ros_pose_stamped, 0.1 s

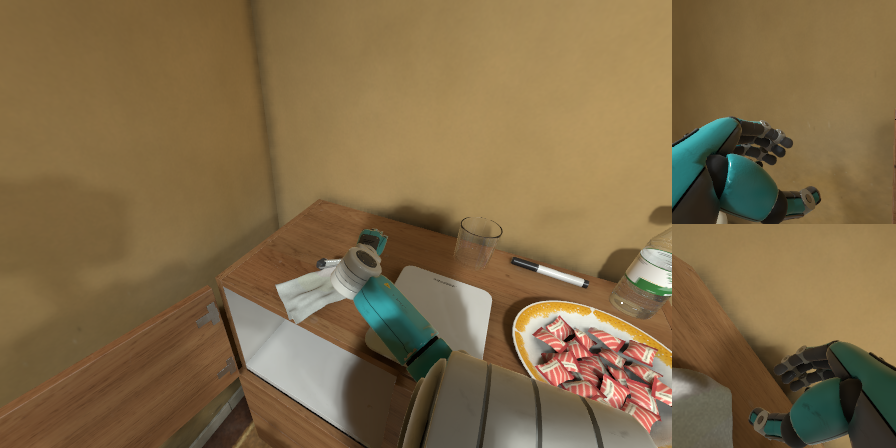R 266 -516 855, 12 -58 -81, 16 -79 59, 30, tips 10 11 82, 14 50 83, 3 51 82, -8 51 80, -18 52 72. L 338 210 792, 76 -44 -47, -64 -63 -44, 35, tips 10 -9 82, 14 -53 83, 2 -54 83, -8 -54 80, -18 -55 72. Head -60 33. Camera 89 -78 1223, 42 -73 -55, -87 -50 0
right_pose: {position: {x: 0.2655, y: -0.5157, z: 0.8554}, orientation: {x: 0.946, y: 0.097, z: 0.033, w: 0.308}}
right_gripper: {position: 0.0299}
right_thumb: {thumb_x: 0.0097, thumb_y: 0.0108, thumb_z: 0.0819}
right_index: {index_x: 0.0136, index_y: 0.0504, index_z: 0.0826}
right_middle: {middle_x: 0.0027, middle_y: 0.0508, middle_z: 0.0825}
right_ring: {ring_x: -0.0080, ring_y: 0.0508, ring_z: 0.0804}
right_little: {little_x: -0.0181, little_y: 0.0522, little_z: 0.0718}
left_pose: {position: {x: 0.3385, y: 0.2095, z: 0.7919}, orientation: {x: 0.742, y: -0.429, z: 0.515, w: 0.002}}
left_gripper: {position: 0.0347}
left_thumb: {thumb_x: 0.0096, thumb_y: -0.0089, thumb_z: 0.0819}
left_index: {index_x: 0.0140, index_y: -0.0533, index_z: 0.0826}
left_middle: {middle_x: 0.0024, middle_y: -0.0537, middle_z: 0.0828}
left_ring: {ring_x: -0.0083, ring_y: -0.0537, ring_z: 0.0803}
left_little: {little_x: -0.0183, little_y: -0.0550, little_z: 0.0723}
head: {pan: -1.046, tilt: 0.576}

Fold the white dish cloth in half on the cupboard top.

right_pose: {position: {x: 0.2655, y: -0.5149, z: 0.8552}, orientation: {x: 0.946, y: 0.097, z: 0.033, w: 0.307}}
right_thumb: {thumb_x: 0.0095, thumb_y: 0.0112, thumb_z: 0.0817}
right_index: {index_x: 0.0136, index_y: 0.0499, index_z: 0.0825}
right_middle: {middle_x: 0.0028, middle_y: 0.0500, middle_z: 0.0827}
right_ring: {ring_x: -0.0081, ring_y: 0.0503, ring_z: 0.0804}
right_little: {little_x: -0.0178, little_y: 0.0514, little_z: 0.0717}
left_pose: {position: {x: 0.3385, y: 0.2094, z: 0.7919}, orientation: {x: 0.742, y: -0.429, z: 0.515, w: 0.002}}
left_gripper: {position: 0.0346}
left_thumb: {thumb_x: 0.0097, thumb_y: -0.0088, thumb_z: 0.0819}
left_index: {index_x: 0.0139, index_y: -0.0529, index_z: 0.0826}
left_middle: {middle_x: 0.0024, middle_y: -0.0531, middle_z: 0.0828}
left_ring: {ring_x: -0.0082, ring_y: -0.0533, ring_z: 0.0803}
left_little: {little_x: -0.0183, little_y: -0.0548, little_z: 0.0723}
